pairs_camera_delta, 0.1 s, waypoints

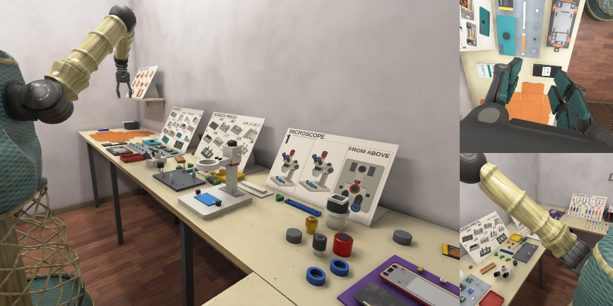R -702 -384 1609, -1 97 26, -88 11 -47, 56. Base. Camera 393, 2 -97 -25

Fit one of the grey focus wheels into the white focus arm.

position x=+0 y=-1 z=-2 rotation rx=-0.5 ry=+0.3 rz=-0.2 | base forward=-67 left=+0 turn_left=+0.0
